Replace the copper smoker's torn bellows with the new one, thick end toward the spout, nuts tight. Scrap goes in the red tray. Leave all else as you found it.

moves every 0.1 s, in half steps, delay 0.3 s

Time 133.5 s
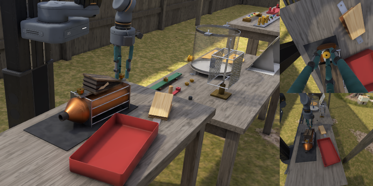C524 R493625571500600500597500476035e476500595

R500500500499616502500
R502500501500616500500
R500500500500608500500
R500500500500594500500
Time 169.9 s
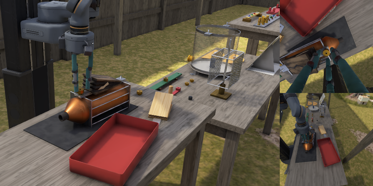C524 R457622526500600500467500406039e454506568

hold
R500500500
hold
R500500500500500500477
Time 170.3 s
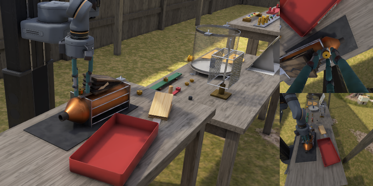C524 R457625526500600500467500406040e454509567

hold
hold
hold
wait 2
R500500500
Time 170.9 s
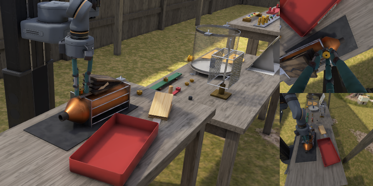C524 R457625526500600500467500406028e455509567

hold
hold
R500504500500496500500
R500508500500492500500
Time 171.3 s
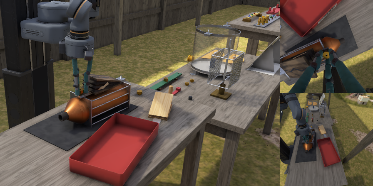C524 R457625526500600500467500406025e455509567

R500508500500478500500
R500508500500466500500
R500508500500462500500
R500508500500462500500
R500508500500462500500
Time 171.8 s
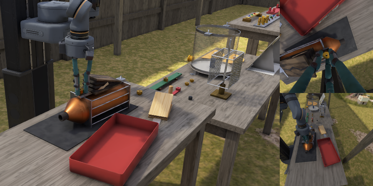C524 R457625526500600500474500403025e455509566

R500508500500462500500
R500508500500464500500
R500508500500458500500
R500506500500432500500
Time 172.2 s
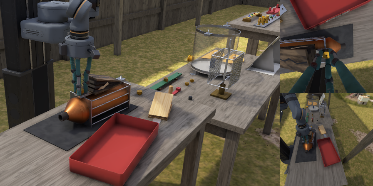C524 R457625526500600500502500400025e454508566

R500504500500404500500
R500502500500392500500
R500500500500390500500
R500500500500390500500
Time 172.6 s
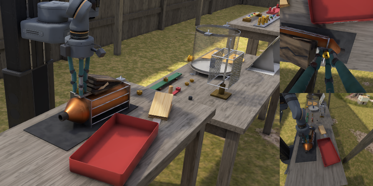C524 R457625526500600500539500408025e454508565

R500500500500392500500
R500500500500390500500
R500500500500390500500
R500500500500392500500
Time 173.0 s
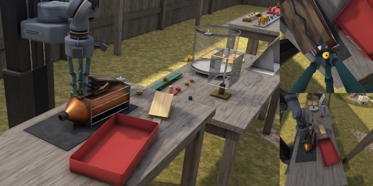C524 R457625526500600500594500466025e454506564

R500500500500392500500
R500500500500390500500
R500500500500390500500
R499500502500392500500
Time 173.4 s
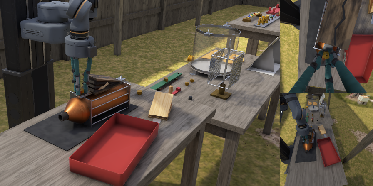C524 R457625526500600500588500547025e454505562

R499500502500392500500
R499500502500392500500
R499500502500392500500e499498497
R500500500500390500500
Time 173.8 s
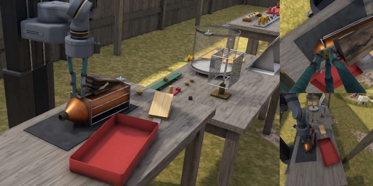C524 R457625526499600500524500597025e454504561

R499500502500394500500
R499500502500420500500
R500500500500450500500
R500500500500476500500
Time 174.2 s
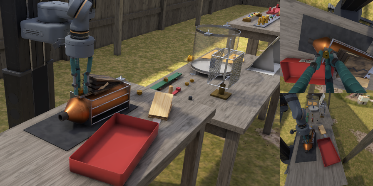C524 R457625526499600500445500583025e453503560

hold
hold
R500500500500500500510
hold
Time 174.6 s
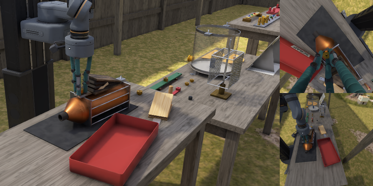C524 R457625526500600500415500553025e453502559

hold
hold
R500500500500504500500
R500500500500518500500
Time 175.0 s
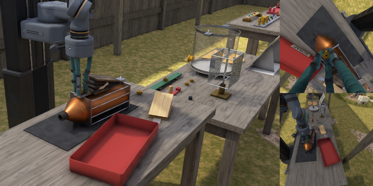C524 R457625526500600500415500553029e453502559

R500500500500538500500
R500500500500570500500
R500500500500600500500
R500500500500614500500
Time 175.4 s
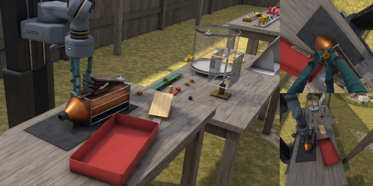C524 R457625526500600500418500558035e453502559

R500500500500618500500
R500500500500618500500
R500500500500616500500
R500500500500616500500
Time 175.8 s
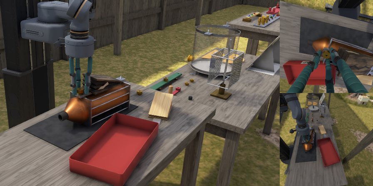C524 R457625526500600500473500596035e453503560

R500500500500616500500e503512517
R502500501500616500500
R502500501500616500500
R501500498499616502500
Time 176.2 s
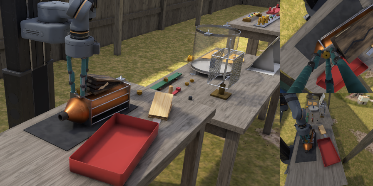C524 R457625526499600500558500581035e454504561

R498500499499616502500
R499500502500616500500
R502500501498616499500
R500500500500616500500
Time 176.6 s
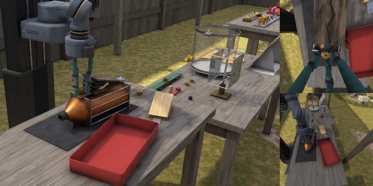C524 R457625526499600500600501506035e454506564

R501500498500616500500
R500500500499616502500
R500500500499616502500
R500500500500616500500
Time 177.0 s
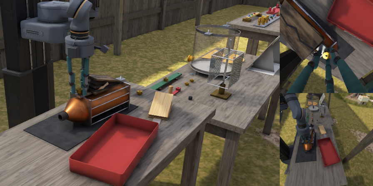C524 R457625526500600500567500426035e454507565

R500500500500618500500
R500500500500618500500
R500500500500610500500
R500500500499584502500
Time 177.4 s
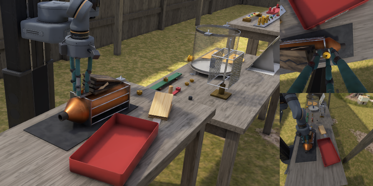C524 R457625526499600500486500401035e455508566

R500500500499552502500
R502500501500524500500
R500500500
hold
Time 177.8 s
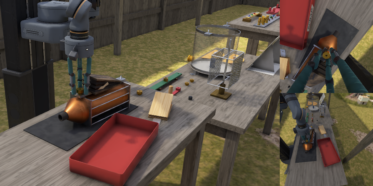C524 R457625526499600500420500441035e455509567

hold
R500500500500500500484
hold
hold
hold
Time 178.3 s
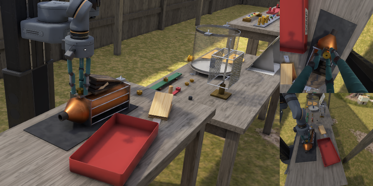C524 R457625526500600500414500450035e455509567

hold
hold
R502500501500498500500
R502500501500484500490
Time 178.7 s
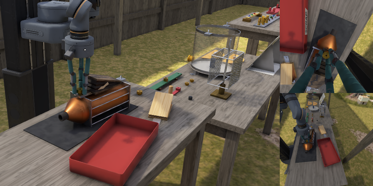C524 R457625526499600500414500450026e455509567

R502500501500466500500
R502500501500434500500
R502500501500406500500
R502500501500394500500
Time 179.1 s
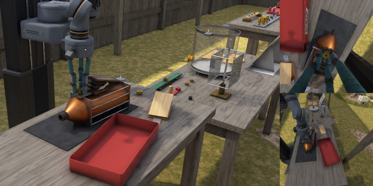C524 R457625526499600500416500445026e455509567

R500500500500392500500
R500500500500390500500
R500500500500390500500
R500500500500392500500e500500500
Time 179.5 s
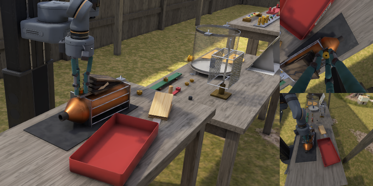C524 R457625526499600500465500406025e455508566

R499500502500392500500
R499500502500392500500
R500500500500390500500
R500500500502390501500
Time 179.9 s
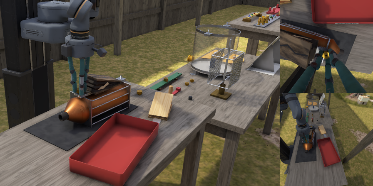C524 R457625526499600500546500411025e455507566

R500500500502392501500
R498500499500392500500
R498500499502392501500
R498500499502390501500
